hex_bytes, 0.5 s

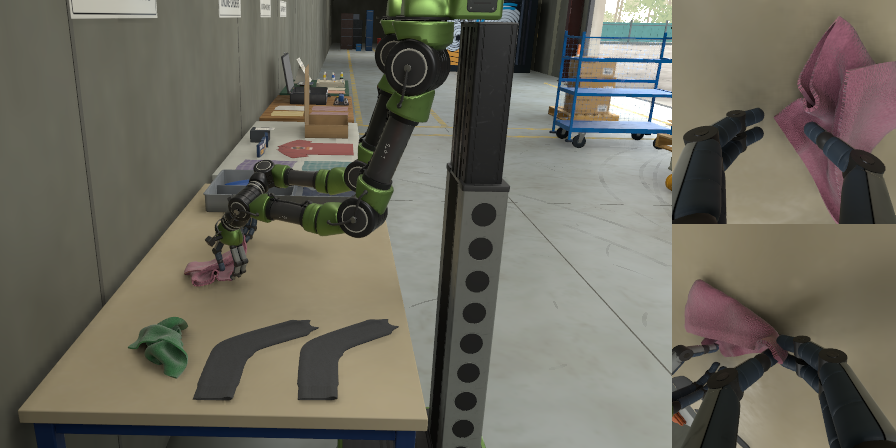R -286 675 1825, -16 91 -39, 35 42 84, 0, tips 0 -9 144, 12 1 146, -12 1 145. L -299 702 1627, -5 100 4, -76 -6 65, 44, tips 0 31 145, 12 -30 146, -12 -30 146. Base. Camera 1556, 1 32 95, 100 -2 0

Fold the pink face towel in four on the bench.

800800800800800800FF58008008008008008008008008007E17AA8C382B805800B018007EF807800818808800818806800800800
